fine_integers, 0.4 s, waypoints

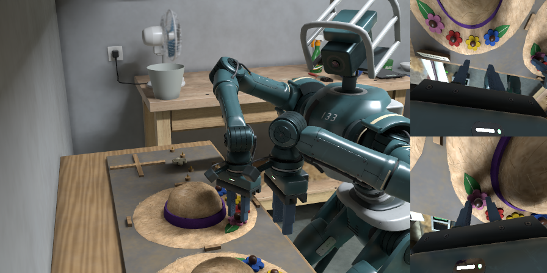R 391 96 42, 0 0 -100, 50 -87 0, 32. L 374 321 140, 0 -1 -100, -3 -100 1, 40. Base. Camera 756 1083 639, -26 -90 -34, -96 28 -2
39092,9641,4197,-30339,-8135,-75,3206,37383,32114,13975,31322,-470,75,4000,0,0,0

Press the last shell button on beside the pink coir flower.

39096,9632,4410,-30357,-8138,-69,3999,37382,32117,13957,31322,-469,73,4000,-1,-21,-2
